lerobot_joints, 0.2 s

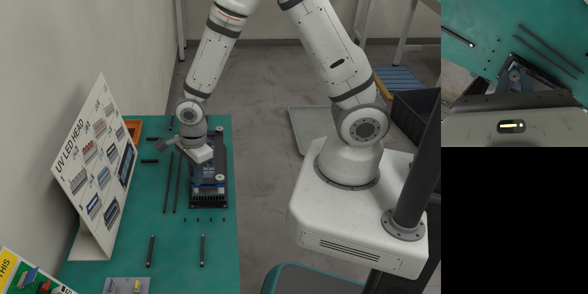R joints -17 27 131 0 22 139, 434 114 896, 0 0 -100, 85 -53 0, 23. Torso joints 541. Base. Camera 86 811 1600, 29 -74 -61, -93 -36 -1
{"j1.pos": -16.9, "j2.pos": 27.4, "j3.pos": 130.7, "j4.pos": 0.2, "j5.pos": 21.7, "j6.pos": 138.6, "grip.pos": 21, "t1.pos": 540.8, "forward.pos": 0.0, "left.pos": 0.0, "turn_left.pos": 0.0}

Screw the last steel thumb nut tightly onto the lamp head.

{"j1.pos": -16.8, "j2.pos": 27.4, "j3.pos": 130.8, "j4.pos": 0.2, "j5.pos": 21.7, "j6.pos": 120.0, "grip.pos": 34, "t1.pos": 540.8, "forward.pos": 0.0, "left.pos": 0.0, "turn_left.pos": 0.0}
